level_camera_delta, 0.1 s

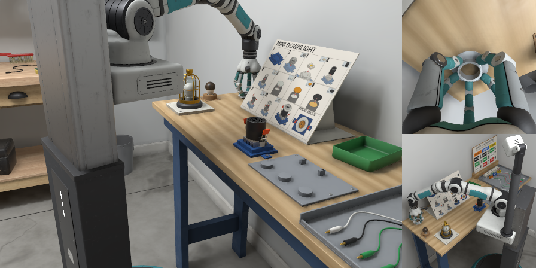R 212 379 1529, 0 100 0, -42 0 91, 47, tips 0 -34 147, 35 -11 147, 20 27 146, -16 22 147, -27 -9 147. Base. Camera 405, 0 36 93, 100 0 0

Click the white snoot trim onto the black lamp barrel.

R500502499499500500481t500512495i484505494m490486494r509487492l515505493 B500500500
